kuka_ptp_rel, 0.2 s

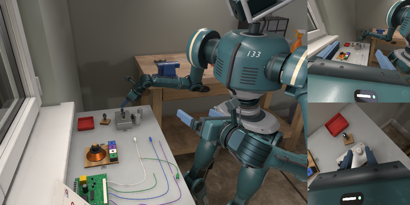R joints -31 21 39 121 11 -69 -143, 272 -572 111, 38 -54 -75, -82 -58 0, 38. L joints 43 31 -25 92 127 -83 107, 446 80 402, -25 -97 -8, -94 26 -23, 110. Torso joints 433. Base. Camera 942 443 757, -59 -66 -47, -75 66 0

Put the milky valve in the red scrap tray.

R: PTP_REL {A1 1.78, A2 0.33, A3 -1.39, A4 -5.11, A5 -0.57, A6 3.46, A7 -0.52}
L: PTP_REL {A1 0.15, A2 -0.02, A3 -0.01, A4 -0.04, A5 0.02, A6 0.00, A7 0.12}
SET_torso({t1 -1.1})
